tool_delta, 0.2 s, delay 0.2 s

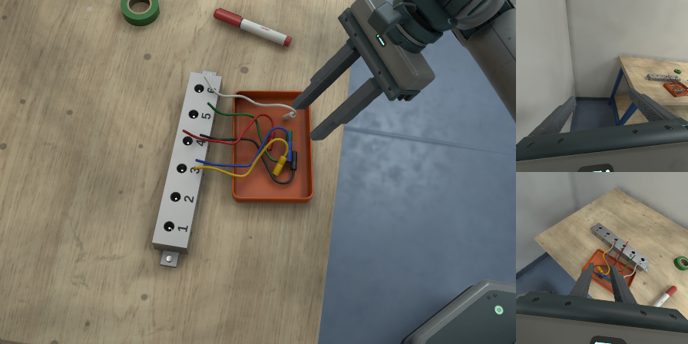R 95 804 414, -56 78 -27, -44 0 90, 40. L 212 714 -233, -82 50 28, 16 -27 95, 128. Camera 947, 3 92 38, 100 -3 0

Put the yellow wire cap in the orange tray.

R504500495500500500500 L500500500500500500500
